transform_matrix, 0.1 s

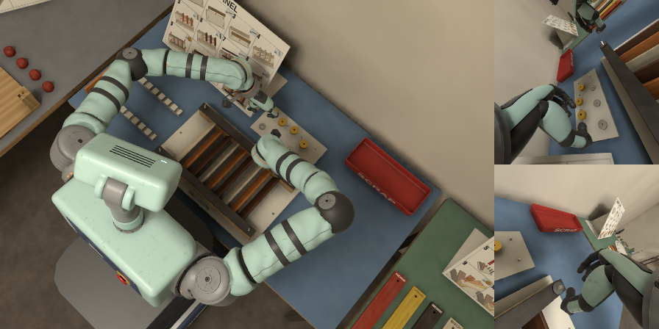R 458 -185 941, 0 0 -100, 38 -92 0, 20, tips 14 17 91, 14 61 91, 5 36 62. L 551 29 929, 0 0 -100, -39 92 0, 19, tips 13 -17 90, 14 -62 91, 6 -36 63. Base. Camera 5 -306 2305, 27 18 -95, 67 -74 5
right matrix: 0.924 0.382 0.002 0.458 0.382 -0.924 0.003 -0.185 0.003 -0.002 -1.000 0.941; gripper: 0.020; thumb: 0.014 0.017 0.091; index: 0.014 0.061 0.091; middle: 0.005 0.036 0.062
left matrix: -0.920 -0.392 -0.004 0.551 -0.392 0.920 0.004 0.029 0.002 0.005 -1.000 0.929; gripper: 0.019; thumb: 0.013 -0.017 0.090; index: 0.014 -0.062 0.091; middle: 0.006 -0.036 0.063
base: 0.000 0.000 0.000

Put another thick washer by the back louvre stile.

right matrix: 0.924 0.382 0.002 0.458 0.382 -0.924 0.002 -0.185 0.002 -0.001 -1.000 0.941; thumb: 0.013 0.016 0.091
left matrix: -0.924 -0.381 0.005 0.557 -0.381 0.924 0.001 0.020 -0.005 -0.001 -1.000 0.894
